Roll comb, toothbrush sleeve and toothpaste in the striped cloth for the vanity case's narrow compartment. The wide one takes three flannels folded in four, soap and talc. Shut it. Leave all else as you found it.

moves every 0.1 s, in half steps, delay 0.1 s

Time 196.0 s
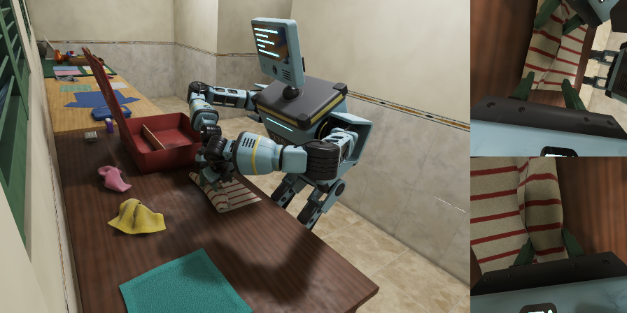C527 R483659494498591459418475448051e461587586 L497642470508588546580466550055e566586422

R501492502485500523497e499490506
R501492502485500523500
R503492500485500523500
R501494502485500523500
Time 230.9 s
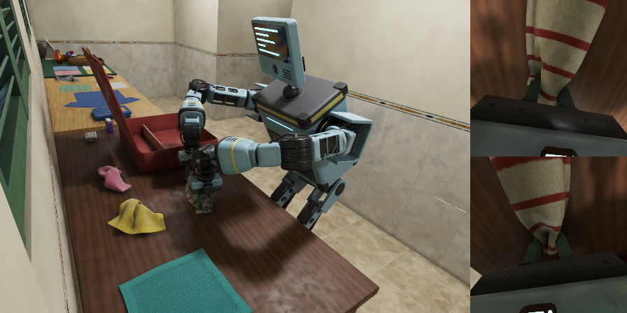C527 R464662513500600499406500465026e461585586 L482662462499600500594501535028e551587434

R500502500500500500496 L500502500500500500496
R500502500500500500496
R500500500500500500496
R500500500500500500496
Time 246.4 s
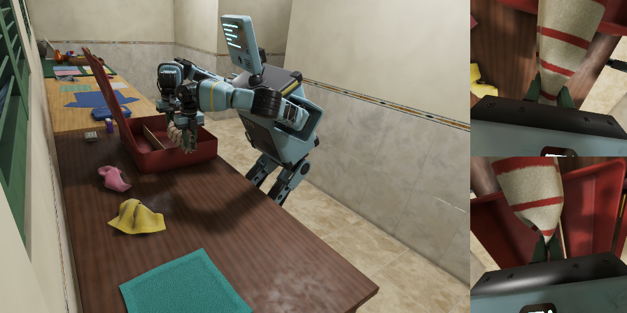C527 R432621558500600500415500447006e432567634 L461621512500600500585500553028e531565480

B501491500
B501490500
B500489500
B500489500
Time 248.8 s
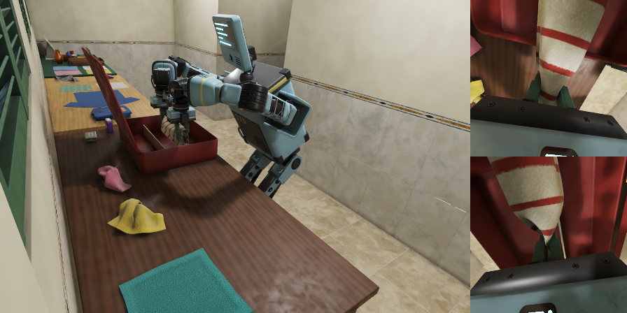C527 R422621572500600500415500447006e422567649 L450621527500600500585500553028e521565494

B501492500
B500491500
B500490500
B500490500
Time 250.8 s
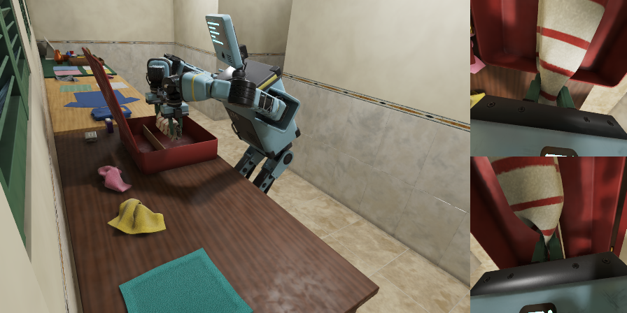C527 R412621586500600500416500447006e413567663 L441621540500600500585500553028e512565509

B500498500
B501497500
B501496500
B500494500
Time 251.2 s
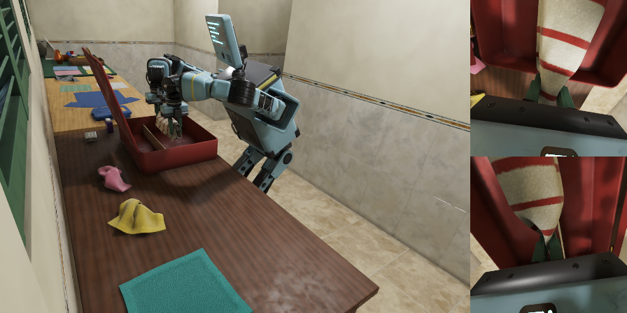C527 R412621587500600500416500447006e412567663 L440621541500600500585500553028e511565509

B500493500
B500493500
B500492500
B500491500
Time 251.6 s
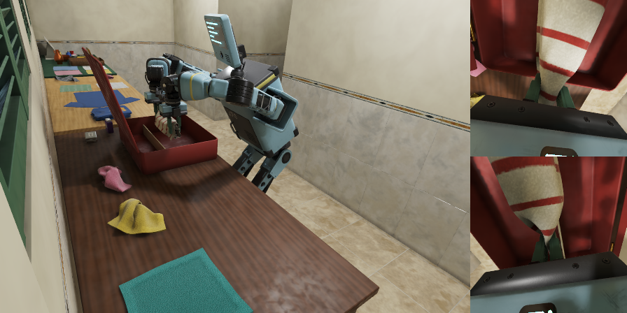C527 R410621589500600500416500447006e411567665 L439621544500600500585500553028e510565511

B501490500
B501490500
B500490500
B500490500
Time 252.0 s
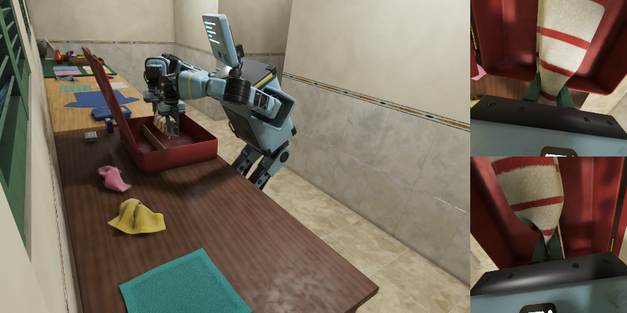C527 R407621593500600500416500447006e408567669 L436621547500600500585500553028e507565515

B500490500
B501490500
B501490500
B500490500
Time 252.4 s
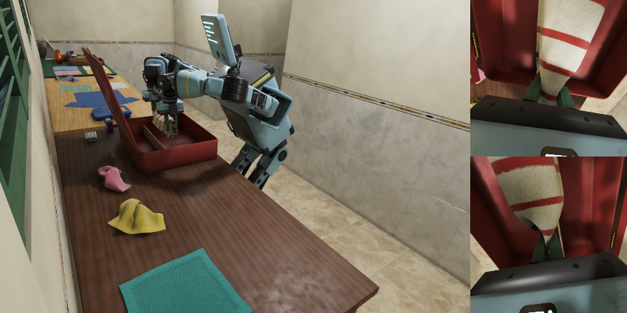C527 R405621596500600500416500447006e406567673 L434621551500600500585500553028e505565519

B500491500
B500492500
B500493500
B501494501
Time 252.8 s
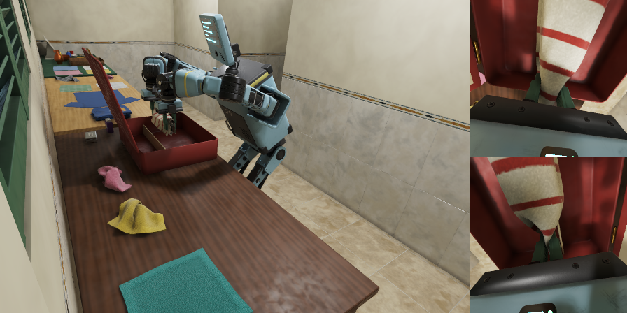C527 R403621600500600500416500447006e404567676 L432621554500600500585500553028e503565522

B501495501
B500496500
hold
B500499500
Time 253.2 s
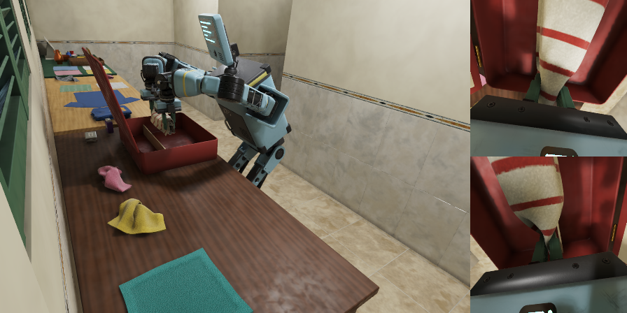C527 R401621601500600500416500446006e402567678 L430621555500600500585500553028e501565524

B500497500
B500492500
B501488500
B501489500
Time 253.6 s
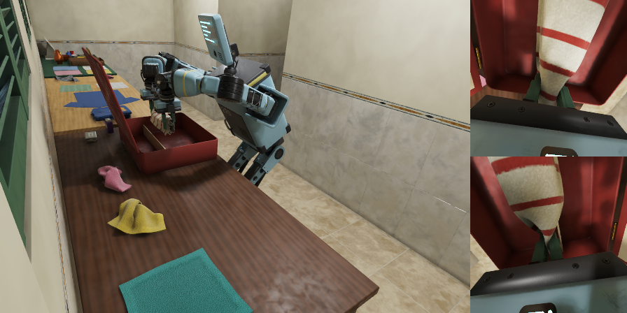C527 R401621602500600500416500446006e401567679 L430621557500600500585500553028e501565525

hold
hold
hold
hold
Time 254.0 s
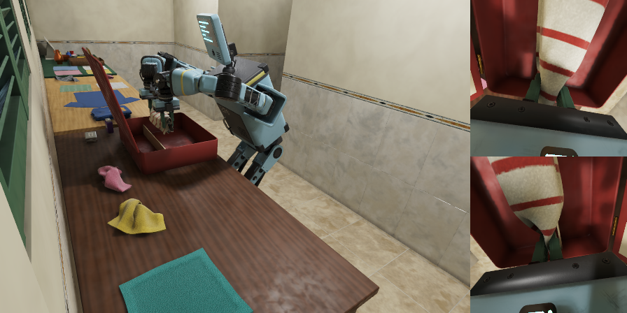C527 R399621604500600500416500446006e400567681 L428621559500600500585500553028e499565527

hold
hold
hold
R492506493498500501500 L492506493498500501500
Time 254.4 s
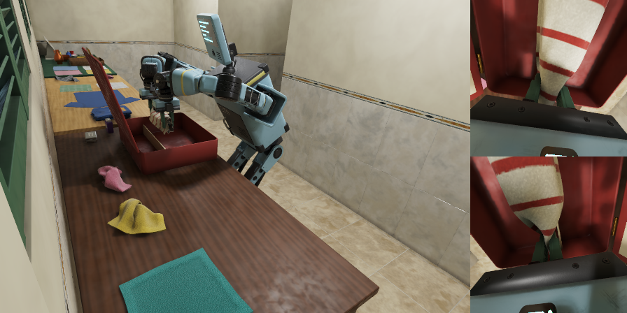C527 R399621605500600500416500446006e400567681 L428621559500600500585500553028e499565527

R483514488497500505500 L481514490497500505500
R472522484495500507500 L472522484495500507500
R468526480495500509500 L471528480493500508500
R468530480495500509500 L471530480495502509500
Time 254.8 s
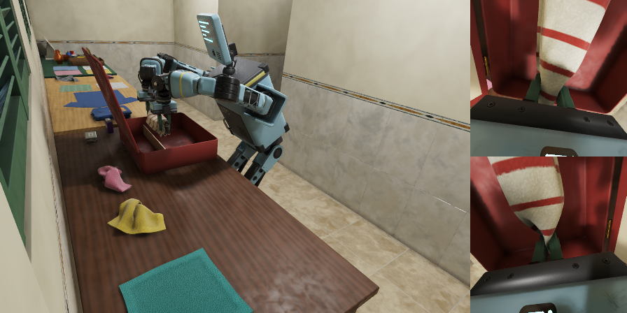C527 R395625602496600497415495447006e399569680 L424625556496600497584504554028e497566528

R472534481493500508500 L472532481495502509500
R475536485493500508500 L473536483496500508500
R477538485495500509500e498512494 L477538485495502507500e491512502
R480540485496500508500e499510493 L480540485495502507500
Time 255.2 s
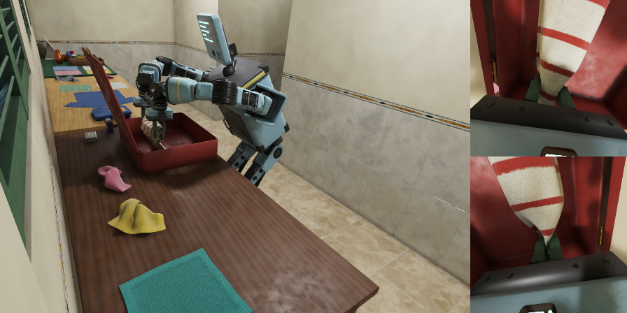C527 R389632598490599494416488447006e398573678 L417632552490599494584512554028e495570528

R483540488495500507500 L483540488495502507500
R484542490495500507500 L484544490495500507500
R485544491497500505500 L487544493497500505500
R489538493497500505500 L489540493497502505500
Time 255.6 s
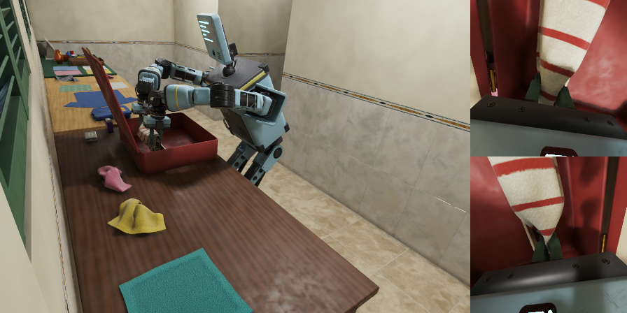C527 R385642595485598491417482448006e398576677 L414642550486598490583517553028e493574528

R492536496498500504504 L493536495498502504500
R495530497497500503500 L497528497
R496522498 L497522497498500501500
R497510500 L499512498
